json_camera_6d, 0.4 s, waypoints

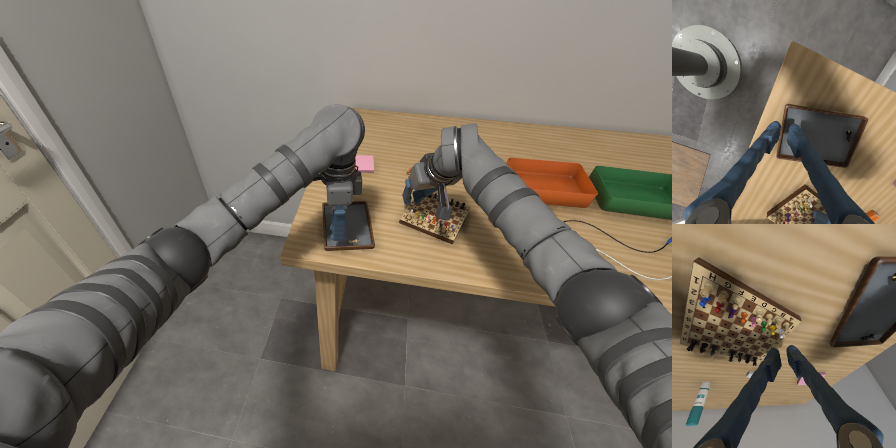R 190 -67 861, -14 27 95, -97 15 -18, 10. L 5 14 771, 0 70 71, -6 -71 70, 12. Camera 629, 0 -70 -71
{"right": {"position": [0.190, -0.067, 0.861], "rotation": [0.192, 0.951, -0.242, -0.972, 0.150, -0.182], "gripper": 0.010}, "left": {"position": [0.005, 0.014, 0.771], "rotation": [-0.998, 0.042, -0.043, -0.061, -0.713, 0.699], "gripper": 0.012}}

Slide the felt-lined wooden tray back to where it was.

{"right": {"position": [0.191, -0.076, 0.842], "rotation": [0.192, 0.951, -0.244, -0.972, 0.149, -0.182], "gripper": 0.010}, "left": {"position": [0.005, 0.014, 0.771], "rotation": [-0.998, 0.043, -0.043, -0.061, -0.713, 0.699], "gripper": 0.012}}
